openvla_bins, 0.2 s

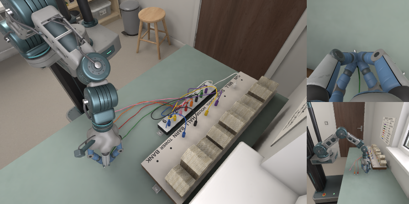R -168 200 623, -12 81 58, -31 -58 75, 0, tips 0 -8 157, 10 0 158, 0 11 158, -15 0 157. Camera 1404, -5 -60 -80

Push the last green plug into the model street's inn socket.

128 121 120 124 133 127 0 128 128 128 128 128 128 128 128 128 128 128 128
